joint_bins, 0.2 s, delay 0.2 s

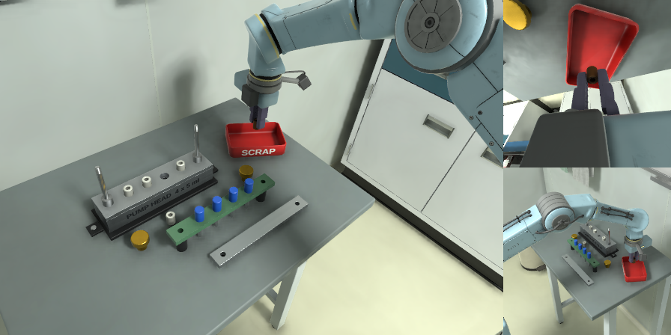R joints 13 62 9 59 -28 70 -108, 724 -110 75, 0 0 -100, 99 -10 0, 14. Torso joints 529. Camera 297 335 527, 50 -52 -69, -65 -75 8

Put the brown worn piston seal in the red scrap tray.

128 130 128 127 128 127 128 1 128
